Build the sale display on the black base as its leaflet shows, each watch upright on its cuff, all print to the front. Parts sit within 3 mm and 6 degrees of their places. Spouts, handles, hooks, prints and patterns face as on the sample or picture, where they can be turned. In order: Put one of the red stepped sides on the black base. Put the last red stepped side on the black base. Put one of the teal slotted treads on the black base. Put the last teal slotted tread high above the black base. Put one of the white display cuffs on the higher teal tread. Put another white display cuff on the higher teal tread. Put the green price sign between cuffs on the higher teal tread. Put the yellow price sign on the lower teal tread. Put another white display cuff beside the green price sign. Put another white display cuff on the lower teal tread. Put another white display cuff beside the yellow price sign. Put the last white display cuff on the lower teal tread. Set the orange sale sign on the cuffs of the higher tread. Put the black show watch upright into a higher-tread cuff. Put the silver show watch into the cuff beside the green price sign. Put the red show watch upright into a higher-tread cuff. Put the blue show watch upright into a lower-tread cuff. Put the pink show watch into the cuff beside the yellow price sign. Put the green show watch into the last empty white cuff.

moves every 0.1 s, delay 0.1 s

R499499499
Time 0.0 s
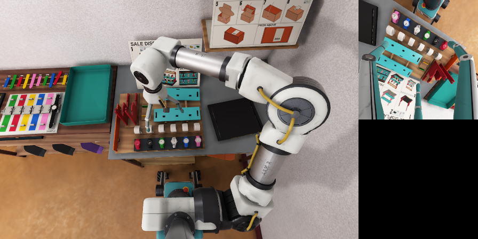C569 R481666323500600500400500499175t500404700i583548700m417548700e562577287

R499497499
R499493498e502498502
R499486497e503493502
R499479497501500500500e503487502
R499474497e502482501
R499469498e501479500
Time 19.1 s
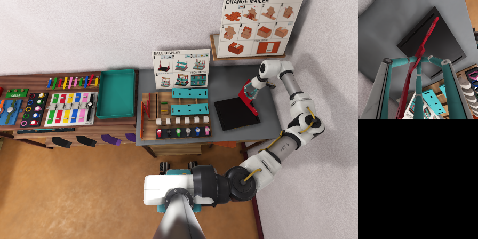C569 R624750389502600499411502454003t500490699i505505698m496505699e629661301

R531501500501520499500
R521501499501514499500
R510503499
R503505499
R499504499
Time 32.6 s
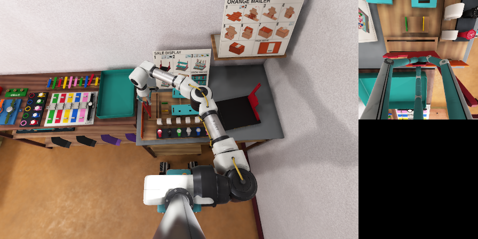C569 R449755380500600500453500412002t500494698i505501699m490507699e528669339

hold
hold
hold
R501497499500499500500
R504494499500496500500
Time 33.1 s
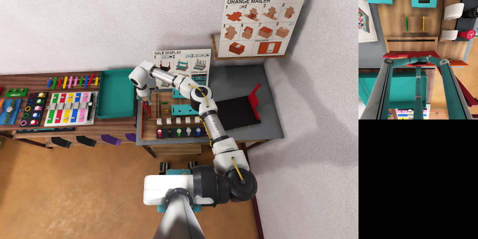C569 R449754380500600500454500411002t500494698i505501699m490507699e528668339

R511491500500490500500
R518490501500483500500
R526488502500477500500m518488492
R531488502500473500500
R534487502499471500500
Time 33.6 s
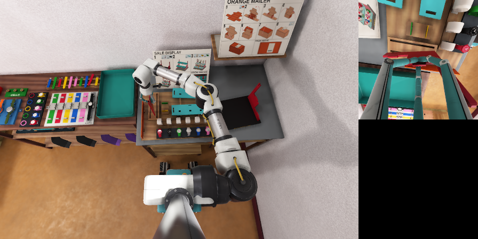C569 R456751380500600500473500404002t500494698i505501699m489506699e534667341

R535487501499471499500m518489492
R536486501499471499500
R536486501500470499500
R537486501500470500500i485493494
R538486500500470500500
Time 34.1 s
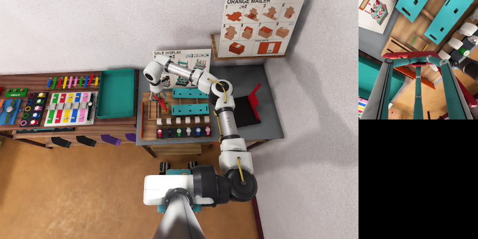C569 R471746381501600500517499401002t500494698i505501699m489506699e549663343

R539486500500471499500
R539486500499470499500
R539486499499470499500
R540486499499470500500e536490495
R541486498499471500500
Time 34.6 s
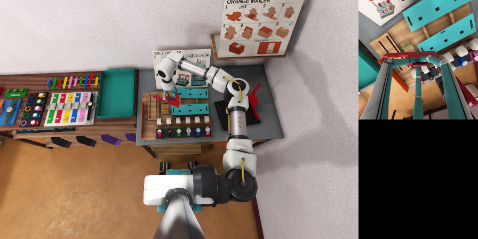C569 R488741382501600500558499419002t500494698i505501699m489506699e565660342

R542486498500471499500
R543488497500470499500
R544488497499470499500
R545488496499470499500
R545489496499470499500
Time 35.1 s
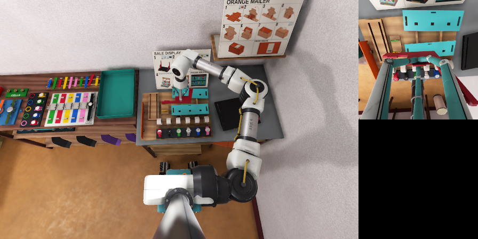C569 R509736381502600500590498456002t500494698i505501699m489506699e585656337

R545491495499470499500
R545492495499470500500
R546494495499471500500
R547496495499471500500
R547498495499470499500
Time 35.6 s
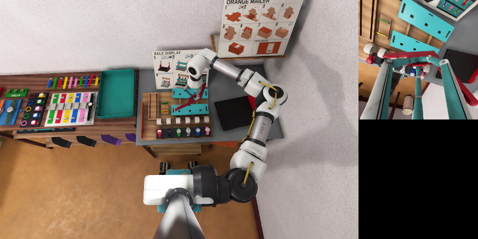C569 R529733380502600500600498498002t500494698i505501699m489506699e601654330

R546500494499470499500
R545503494499470499500
R545506494499470499500
R544509494499470499500
R543511495499470499500i486494494m518488492e526502477
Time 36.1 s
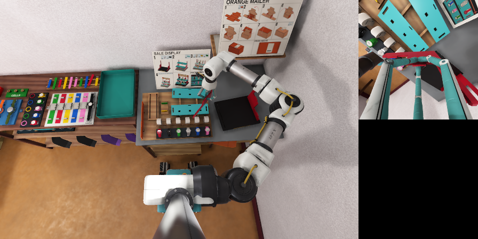C569 R547735378503600500592497538002t500494698i505501699m489506699e612655322

R542514495499470500500e525504476
R541516496499470500500e523504477
R540519496499470499500
R538522496500471499500
R535523497500471499500
